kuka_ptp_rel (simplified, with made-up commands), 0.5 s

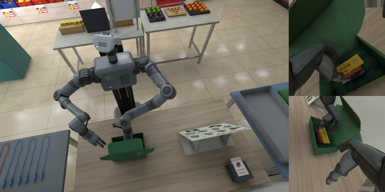R joints -8 60 -3 135 61 -66 -1, 458 -256 936, 0 0 -100, 78 63 0, 96, tips 16 -13 122, 29 106 124, 6 107 125, -13 40 67. L joints 82 38 -101 111 36 -66 105, 531 -46 893, 0 0 -100, -100 10 0, 58, tips 17 -9 124, 27 -84 124, 6 -84 125, -13 -40 66. Torso joints 674. Base. Camera 846 36 1975, -54 12 -83, 26 96 -4

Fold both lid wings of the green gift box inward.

R: PTP_REL {A1 0.19, A2 1.20, A3 6.41, A4 -3.36, A5 16.95, A6 4.09, A7 -27.73}
R: GRIP(66.3)
R: SET_thumb({thumb_x 0.1, thumb_y 19.0, thumb_z 1.9})
R: SET_index({index_x -2.0, index_y -20.0, index_z 2.0})
R: SET_middle({middle_x 0.0, middle_y -20.9, middle_z 0.1})
L: PTP_REL {A1 0.48, A2 12.78, A3 -3.93, A4 8.99, A5 -15.55, A6 12.50, A7 -10.17}
L: GRIP(36.7)
L: SET_thumb({thumb_x -0.1, thumb_y -15.8, thumb_z -1.0})
L: SET_index({index_x -0.6, index_y 10.3, index_z 0.0})
L: SET_middle({middle_x 0.0, middle_y 10.3, middle_z -1.0})
L: SET_ring({ring_x 0.1, ring_y 0.3, ring_z -1.5})
